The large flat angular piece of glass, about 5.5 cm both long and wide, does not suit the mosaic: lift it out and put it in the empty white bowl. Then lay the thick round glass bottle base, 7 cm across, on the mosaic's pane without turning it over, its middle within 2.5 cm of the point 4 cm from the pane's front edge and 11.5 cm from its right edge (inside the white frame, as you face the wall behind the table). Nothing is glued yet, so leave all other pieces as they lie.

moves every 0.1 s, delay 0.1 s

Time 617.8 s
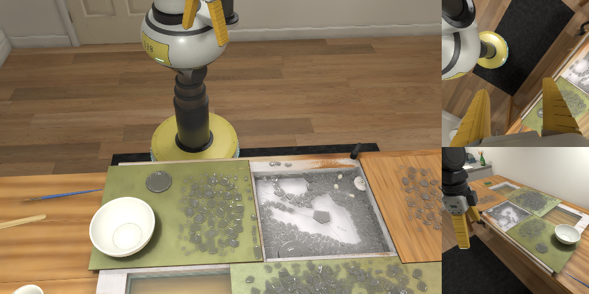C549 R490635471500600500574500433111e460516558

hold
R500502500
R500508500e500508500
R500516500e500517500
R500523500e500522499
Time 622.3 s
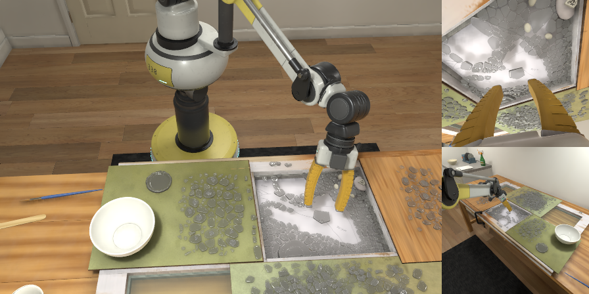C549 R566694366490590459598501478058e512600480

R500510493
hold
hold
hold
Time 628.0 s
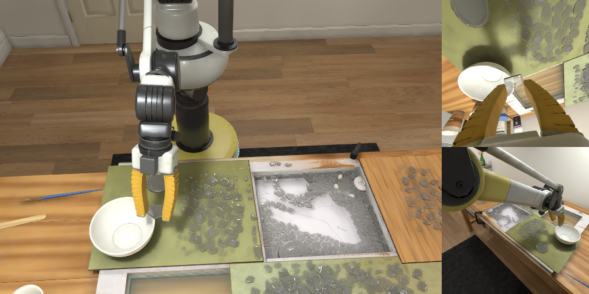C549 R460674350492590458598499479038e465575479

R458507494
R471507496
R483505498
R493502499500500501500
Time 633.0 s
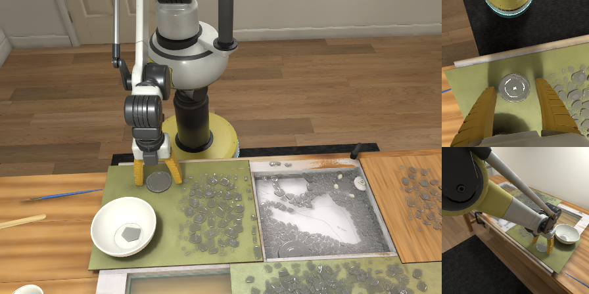C549 R458698392500600500600500505085e461574480

R500500500500500500475
hold
hold
hold
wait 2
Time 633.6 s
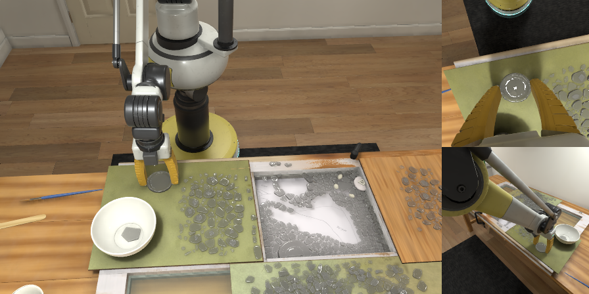C549 R458698392500600500600500505066e461574480

hold
hold
R500494500500500500495
R502487500
R512480501
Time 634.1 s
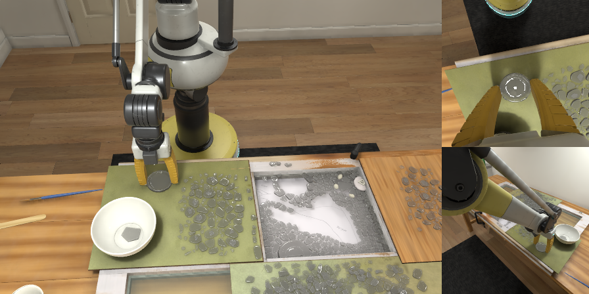C549 R458697392500600500600500505065e461574480

R524476501
R539479501
R548486501
R553494501
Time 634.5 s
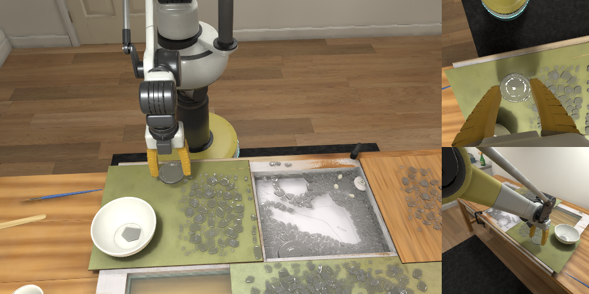C549 R470688392500600500600500505065e465569484

R553498502
R553500502
R553500502
R555500502
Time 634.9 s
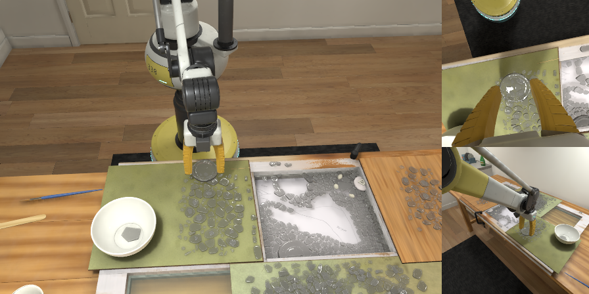C549 R493687392500600500600500505065e474570485

R553500502
R554500501
R555500501
R555500502
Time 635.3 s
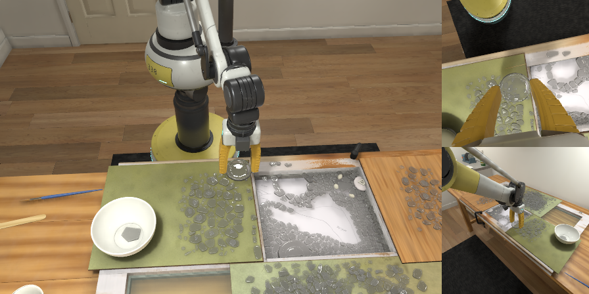C549 R516687393500600500600500505065e484573484

R553500502
R554502502
R552506501
R546514501
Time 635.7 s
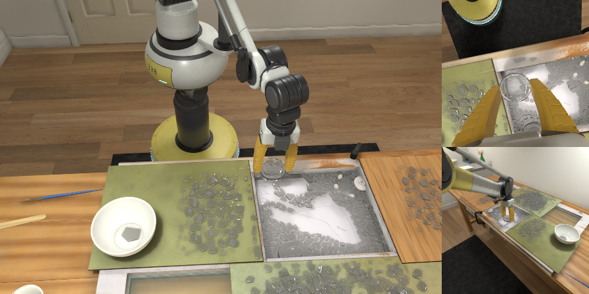C549 R538688394499600500600501505065e494578483

R537520501
R523522501
R510518500
R503510500
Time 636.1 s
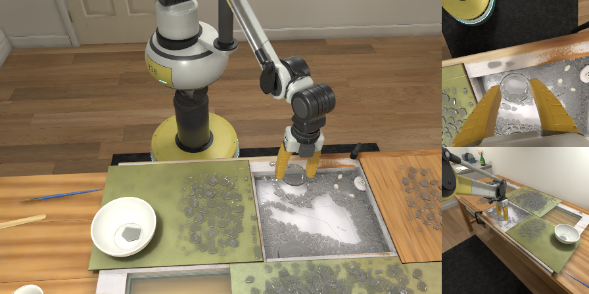C549 R552696394500600500600500505065e502587481

hold
hold
hold
R499500500
hold
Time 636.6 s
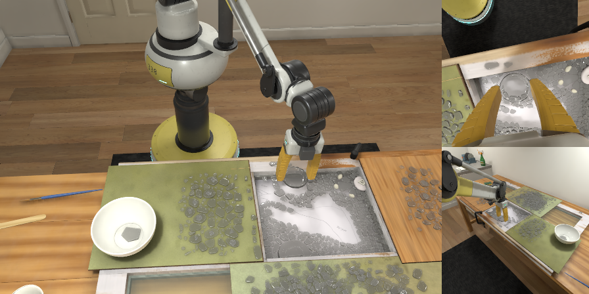C549 R552697394500600500600500505065e503589480

R499500500
hold
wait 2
R500505499500500499500
R499510499500500498500
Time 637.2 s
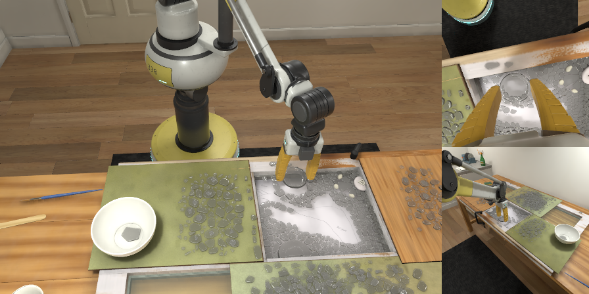C549 R552698394500600500600500505065e503588480

R499511499
R500508499500500499500
R500507500
R500507500
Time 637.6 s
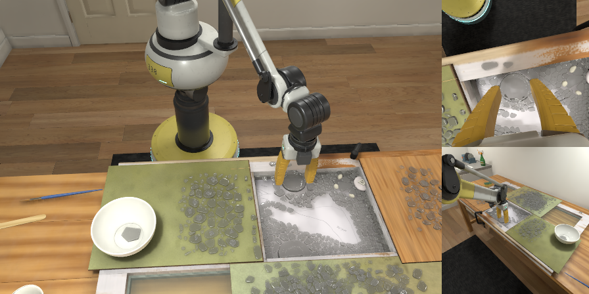C549 R552702393502600500600498505065e503590479

hold
hold
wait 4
R501500500
hold
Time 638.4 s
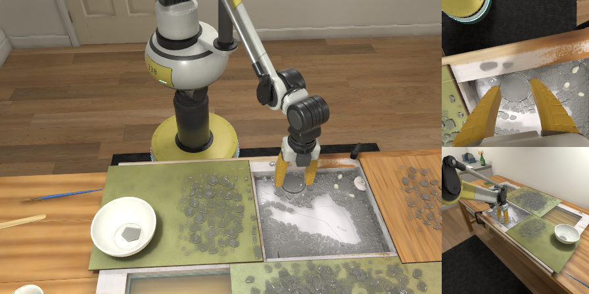C549 R552703393502600500600498505065e503591479

hold
hold
R500500500500500500512
hold
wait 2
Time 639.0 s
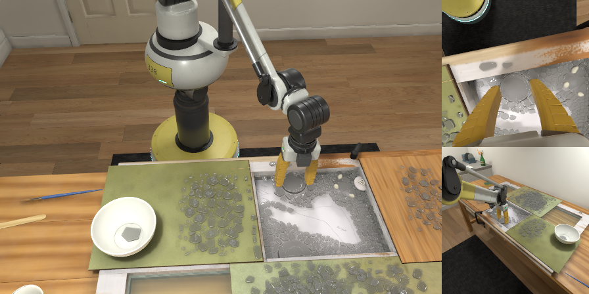C549 R552703393502600500600498505067e503591479

hold
hold
R500496500
R500489500
R500477500500500500507
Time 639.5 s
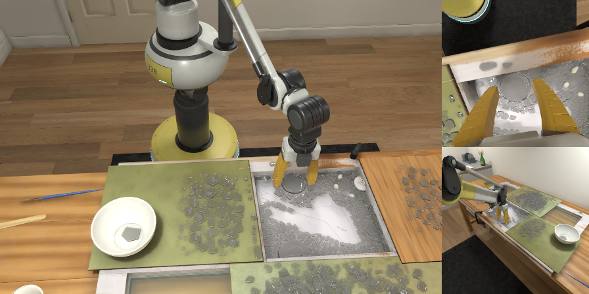C549 R552703393502600500600498505075e503591479

R500465501
R499455505500500500531
R499451511
R499452518500500500525
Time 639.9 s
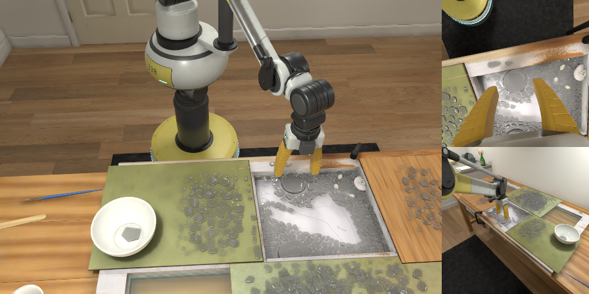C549 R552689394502600500600498505086e501584483

R499458525
R499467525
R499477519
R499486511
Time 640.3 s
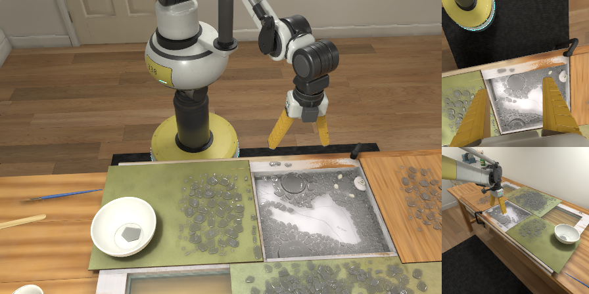C549 R551672403502600500600498505111e497571492

hold
hold
hold
hold
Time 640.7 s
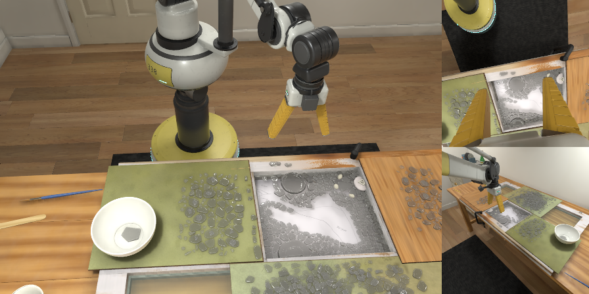C549 R551668406502600500600498505111e496568495

hold
hold
hold
hold
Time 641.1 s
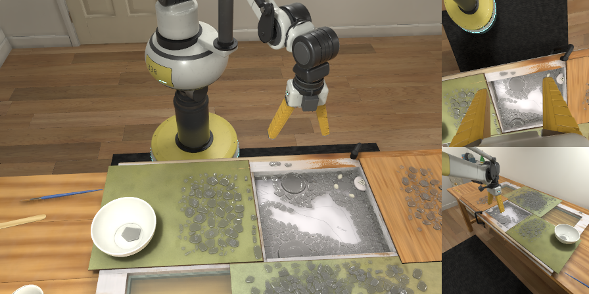C549 R551668406502600500600498505111e496568495

hold
hold
hold
hold
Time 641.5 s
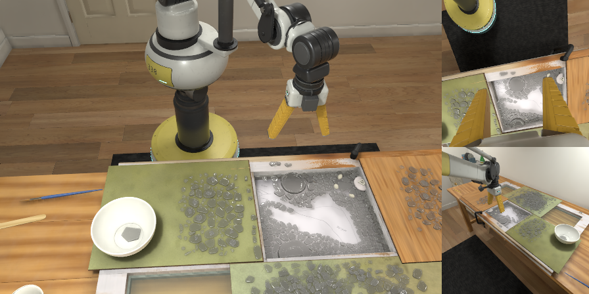C549 R551668406502600500600498505111e496568495

done
